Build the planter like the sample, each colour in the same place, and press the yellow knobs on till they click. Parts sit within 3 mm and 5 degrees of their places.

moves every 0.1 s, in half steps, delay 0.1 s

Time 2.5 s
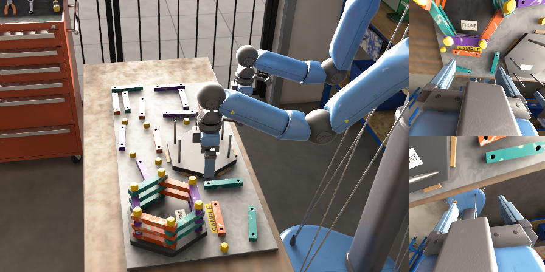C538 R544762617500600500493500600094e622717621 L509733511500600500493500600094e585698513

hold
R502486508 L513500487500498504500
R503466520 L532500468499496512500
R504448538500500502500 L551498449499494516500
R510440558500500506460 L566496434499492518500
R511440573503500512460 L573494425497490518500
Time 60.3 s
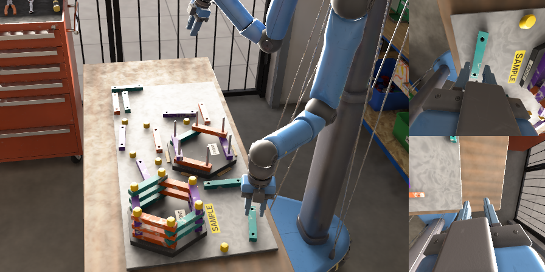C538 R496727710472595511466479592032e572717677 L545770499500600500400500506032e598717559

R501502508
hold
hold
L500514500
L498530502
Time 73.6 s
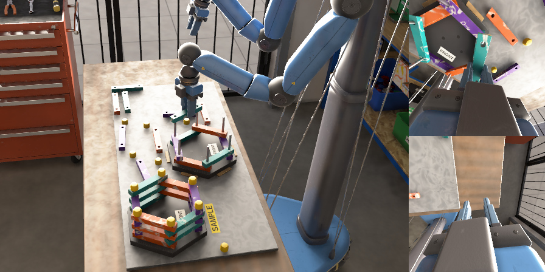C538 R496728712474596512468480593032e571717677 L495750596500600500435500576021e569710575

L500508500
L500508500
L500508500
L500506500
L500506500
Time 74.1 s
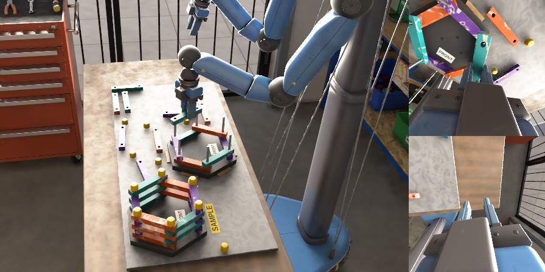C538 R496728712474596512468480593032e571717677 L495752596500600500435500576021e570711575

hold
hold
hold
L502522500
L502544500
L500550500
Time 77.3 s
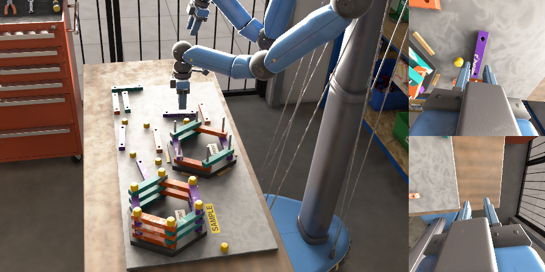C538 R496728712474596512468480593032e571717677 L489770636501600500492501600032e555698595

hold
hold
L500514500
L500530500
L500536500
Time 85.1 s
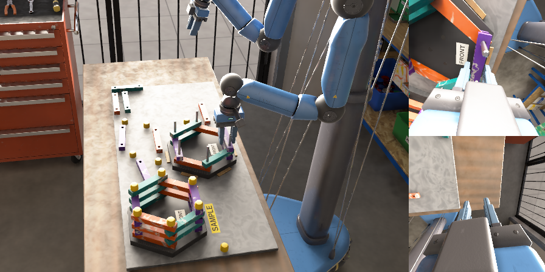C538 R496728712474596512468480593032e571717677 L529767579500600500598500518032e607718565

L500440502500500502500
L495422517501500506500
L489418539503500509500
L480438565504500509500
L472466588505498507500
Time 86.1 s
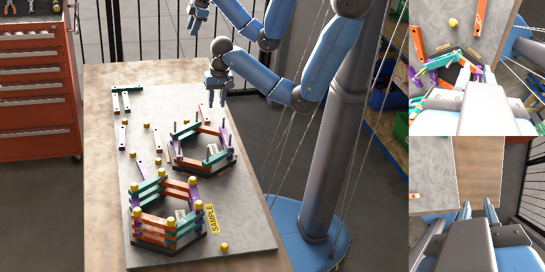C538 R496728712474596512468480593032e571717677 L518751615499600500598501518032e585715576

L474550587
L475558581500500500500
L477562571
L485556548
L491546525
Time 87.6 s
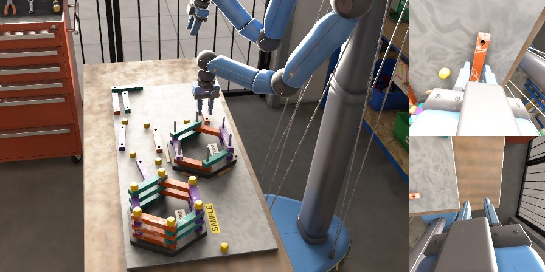C538 R496728712474596512468480593032e571717677 L511779636500600500598500518032e574710588

L502510500
hold
L500500500
L500500500500500500468
hold
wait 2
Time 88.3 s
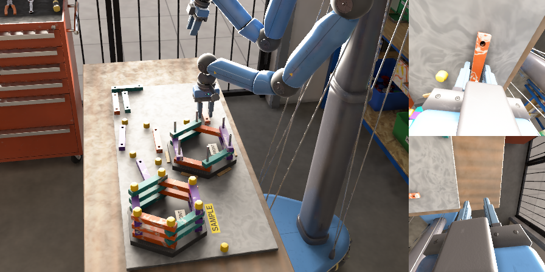C538 R496728712474596512468480593032e571717677 L511780636500600500598500518032e574710588

hold
hold
hold
hold
L498472498
L499442496500498500500
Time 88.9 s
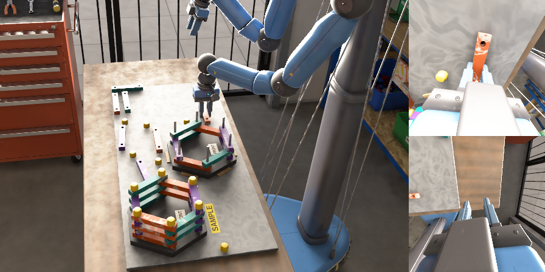C538 R496728712474596512468480593032e571717677 L511778636500600500598500518021e574710588

L499420486500494500500
L499410471500488500500
L496410453500482500500
L493420438500478500500
L491432425498472498500
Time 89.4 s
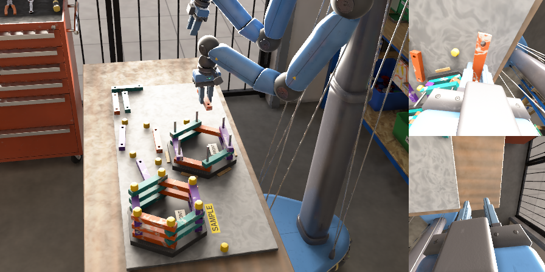C538 R496728712474596512468480593032e571717677 L510755626499600501595501531021e576712583

L489444415500468500500
L490458411503466505500
L491468413504466509500
L492476411504466511500
L490482409502466511500
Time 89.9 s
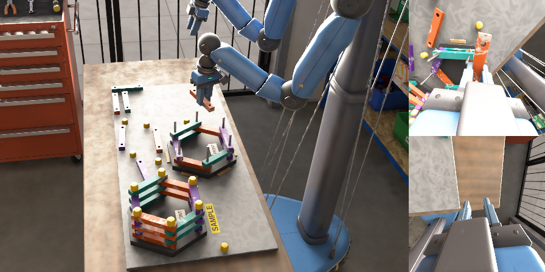C538 R496728712474596512468480593032e571717677 L507744602493600503580503559021e581715574

L490488407501466506500
L488494406501464504500
L487498404500464502500
L489502404500464498500
L490508407501464496500
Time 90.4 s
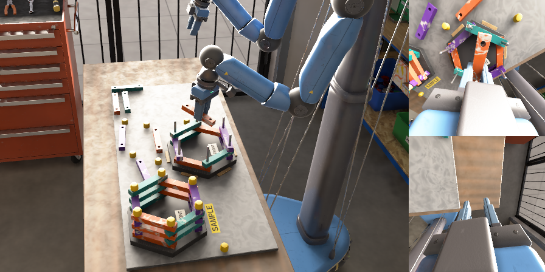C538 R496728712474596512468480593032e571717677 L504742575489599502556504583021e583716567

L490512411499466496500
L491514425499472494500
L494516444499478492500
L496518467499486492500
L499518486499494492500
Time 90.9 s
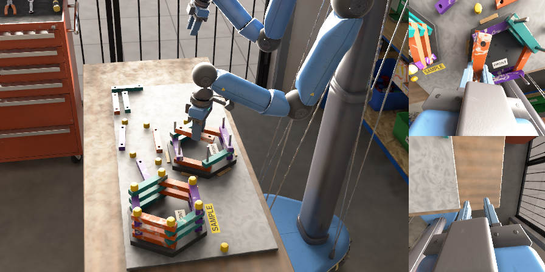C538 R496728712474596512468480593032e571717677 L502747557496600500534501594021e580715563

L499512496
hold
L500498500
hold
hold
L500502500500500498500
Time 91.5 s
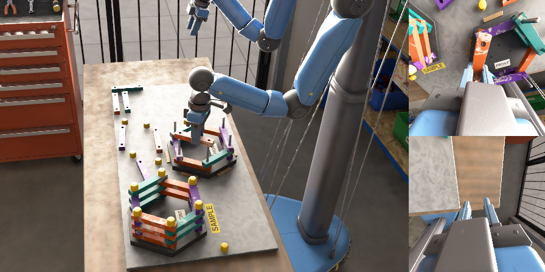C538 R496728712474596512468480593032e571717677 L502748557498600500533501594021e579714563

L500504500501500496500
L500506500
L502508500
L502508500
L502508500
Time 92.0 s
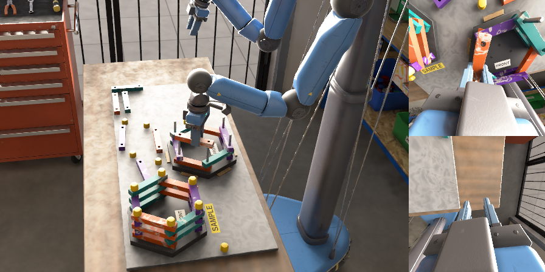C538 R496728712474596512468480593032e571717677 L502750557500600500533500594021e579714563

L500508500
L502510500
L502510500
L502508500
hold
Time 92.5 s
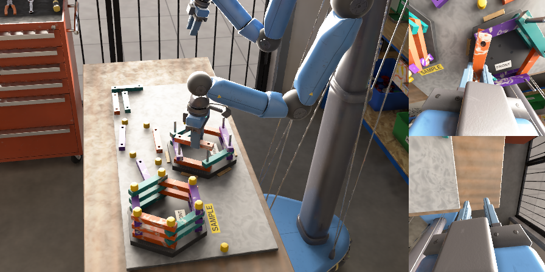C538 R496728712474596512468480593032e571717677 L502753557500600500533500594021e579715563

hold
hold
L500520500
L502542500
L502550500
L502546500
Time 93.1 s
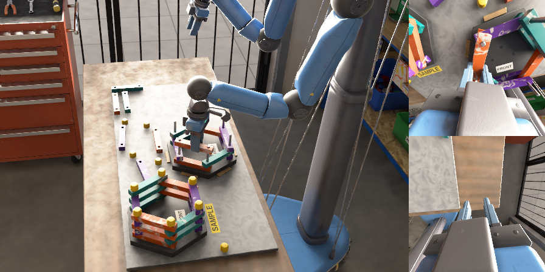C538 R496728712474596512468480593032e571717677 L502759557500600500534500594021e581715563

L502536500
L502526498500500498511
L502514498
hold
L502500500
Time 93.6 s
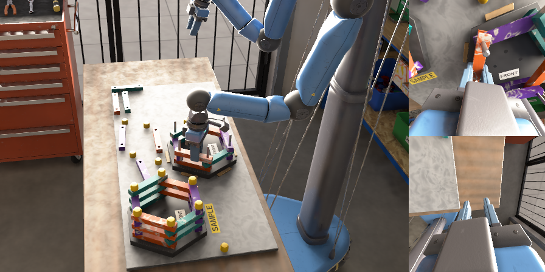C538 R496728712474596512468480593032e571717677 L502766557500600500534499594021e581715563

hold
hold
hold
hold
L498470500
L496442499500502502500
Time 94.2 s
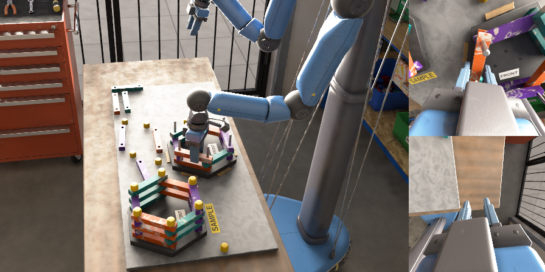C538 R496728712474596512468480593032e571717677 L502766557501600500534499594032e581715563

L482424497500512502500
L467422492500520500500
L449440489500528498500
L441466487498534498500
L437486487500536500500
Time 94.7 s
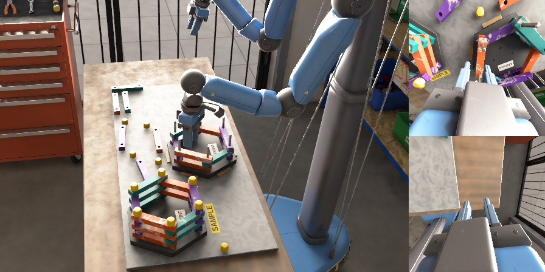C538 R496728712474596512468480593032e571717677 L493748555500600500550500587032e568710562

L437496487500536500500
L439502487500536500500
L439508487500536502500
L439514487500536502500
L439518487500536500500
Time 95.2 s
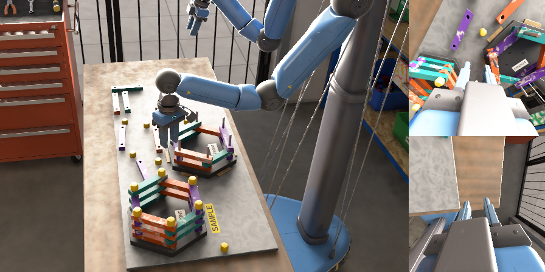C538 R496728712474596512468480593032e571717677 L476748551500600500577500564032e553702559

L439524487500536500500
L441530487500534502500
L453532491500528502500
L469528494500518502500
L486516498500508502500
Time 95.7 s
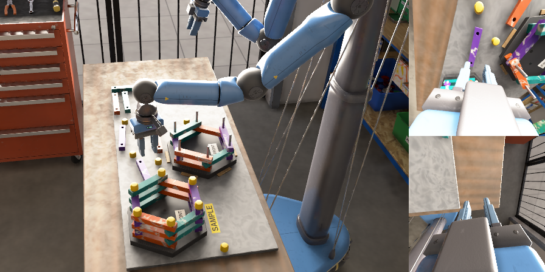C538 R496728712474596512468480593032e571717677 L461756548501600500593499538032e539691557

hold
L502500500
hold
R500500500 L500502500
R500510500e500510500 L500510500e500510500
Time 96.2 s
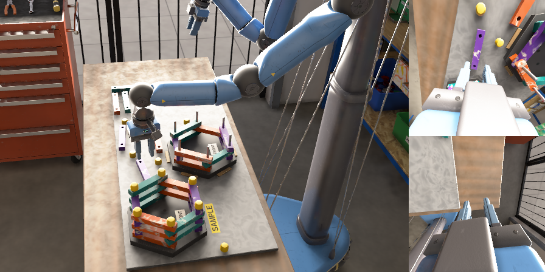C538 R496728712474596512468480593032e571717677 L460758548500600500593500536032e539690557

R500526500e500528500 L500526500e500528500
R500540500e500540500 L500540500e500540500
R500544500e502542498 L500544500e500542500
R500540500e502540498 L500540500e500540500
R500530500e498536502 L500530500e500538500
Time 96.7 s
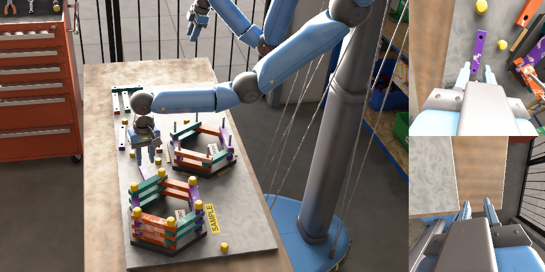C538 R496738712474596512468480593032e572726677 L460767548500600500593500536032e539700557

R500514500e496520501 L500514500e500522500
hold
hold
hold
R502500500
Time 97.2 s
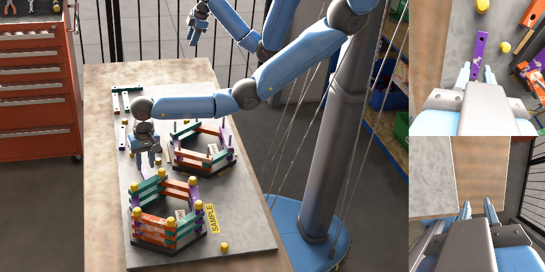C538 R496740712474596512468480593032e571729677 L460770548500600500593500536032e539702557

L500502500
L500514500
L500526500
L500534500
L500536500
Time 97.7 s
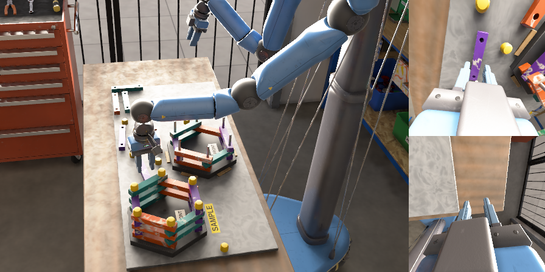C538 R496740712474596512468480593032e571729677 L460774548500600500593500536032e538701557

L500530500
L500522500
L500512500
hold
hold
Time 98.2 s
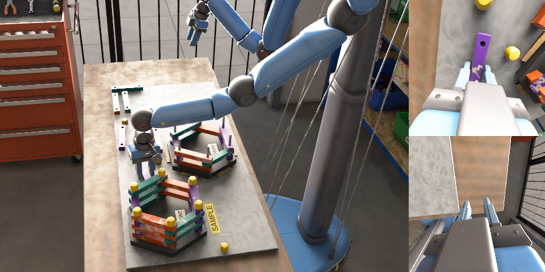C538 R496741712474596512468480593032e571729677 L460780548500600500593500536032e536699557

L502500500500500500468
hold
hold
hold
L500498500
hold
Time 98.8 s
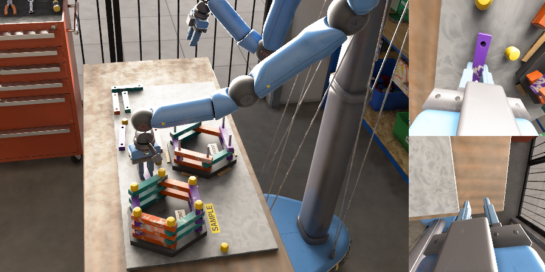C538 R496741712474596512468480593032e571729677 L460780548500600500593500536021e536700557

hold
hold
L500472500
L503444505
L516424513500504500500
L528414523500506500500
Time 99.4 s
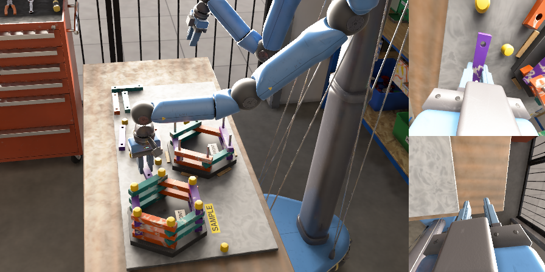C538 R496741712474596512468480593032e571729677 L461770549500600500594500535021e541704558

L541414534500508500500
L547420543500510498500
L554430550500510500500
L557440553499512504500
L559454553499512514500
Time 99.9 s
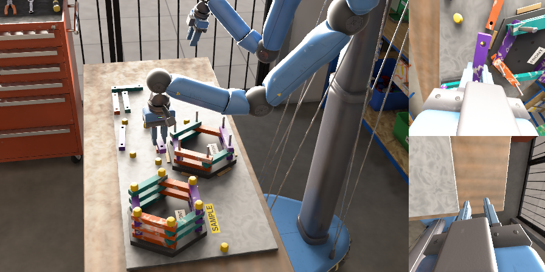C538 R496741712474596512468480593032e571729677 L474749561497600499596503526021e552714564

L558466551502512523500
L553486544501512516500
L542506536501508506500
L522518522501504496500
L505522507499502492500
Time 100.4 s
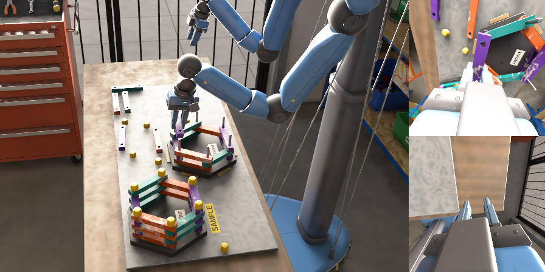C538 R496740712474596512468480593032e571729677 L486746572486599501597513518021e566722567

L498516500
L498504500500500498500
hold
hold
hold
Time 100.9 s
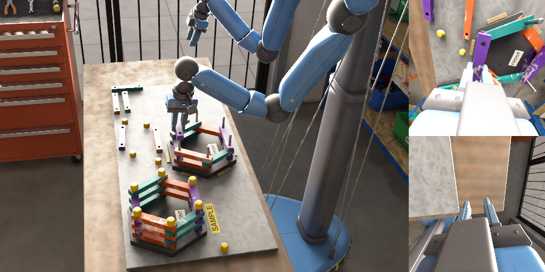C538 R496741712474596512468480593032e571729677 L486748572489599501598511518021e566722567

hold
L500502500
L500504498500500498500
L500506498501500496500
L500508500499500496500
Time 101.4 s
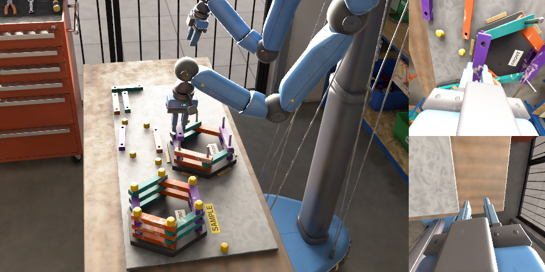C538 R496741712474596512468480593032e571729677 L486749572490600501598509518021e565722567

L502508500499500496500
L500508500
L500508500501500496500
L500508500
L500508500499500496500
